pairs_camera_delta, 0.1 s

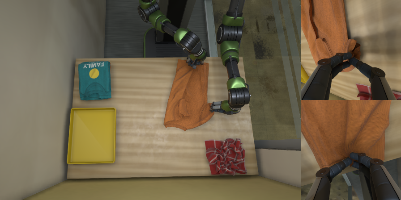R 257 -218 1140, -1 22 97, -97 -23 4, 0, tips 0 -6 142, 12 6 144, -12 7 144. L 351 53 1047, -41 17 89, 86 40 32, 0, tips 0 5 142, 12 -7 144, -12 -7 144. Base. Camera 1093, 1 -22 -97

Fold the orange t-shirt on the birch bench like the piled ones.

R: position x=-7 y=-5 z=-15 rotation rx=+0.1 ry=-0.2 rz=-1.0 thumb thumb_x=+0 thumb_y=+14 thumb_z=-7 index index_x=+0 index_y=-13 index_z=-6 middle middle_x=+0 middle_y=-12 middle_z=-5 | L: position x=+0 y=+0 z=+0 thumb thumb_x=+0 thumb_y=-16 thumb_z=-9 index index_x=+0 index_y=+12 index_z=-6 middle middle_x=+0 middle_y=+12 middle_z=-6 | base forward=+0 left=+0 turn_left=+0.0
